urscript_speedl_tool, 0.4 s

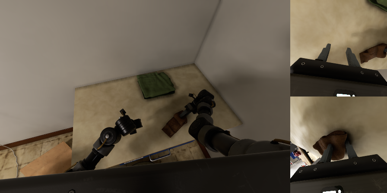R 283 802 392, -50 84 -22, 77 54 34, 41. L -62 718 277, 13 93 35, 95 -21 22, 51. Base. Head -5 55. Camera 1629, 0 82 57, 100 0 0

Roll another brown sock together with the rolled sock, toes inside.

speedl(in_tool([0.000, -0.004, 0.016, 0.00, -0.01, 0.00]), a=5) # right
rq_move(207) # right
speedl(in_tool([0.000, 0.000, 0.000, 0.00, 0.00, 0.00]), a=5) # left
rq_move(138) # left
set_base([0.000, 0.000, 0.000])
set_head([0.00, 0.00])
